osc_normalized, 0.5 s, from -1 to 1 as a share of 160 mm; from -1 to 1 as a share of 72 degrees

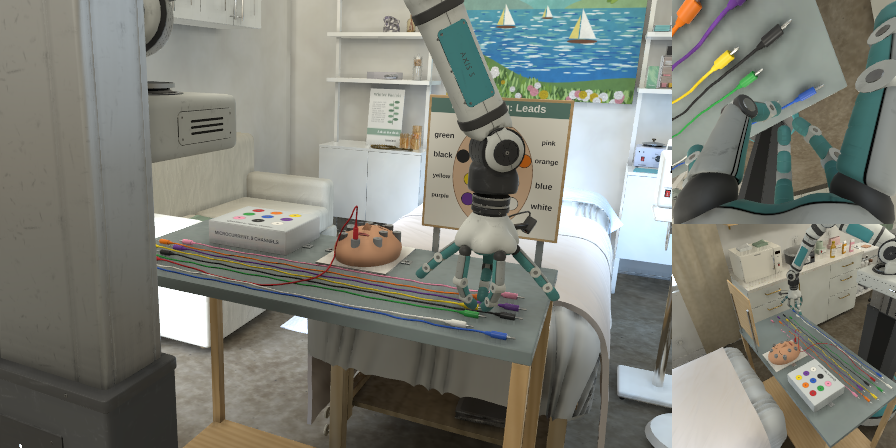R 367 -453 61, 0 1 -100, -100 -3 0, 22, tips 0 -19 146, 112 -36 129, 11 15 146, -11 15 146, -113 -36 129. Base. Camera -589 -612 430, 88 40 -25, 41 -91 3

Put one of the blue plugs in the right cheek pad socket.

[-0.059, -0.076, -0.057, -0.002, 0.001, -0.031, 0.72, 0.000, 0.000, 0.000, 0.000, 0.000, 0.000, 0.000, 0.000, 0.000, 0.000, 0.000, 0.000, 0.000, 0.000, 0.000, 0.000, 0.000, 0.000]
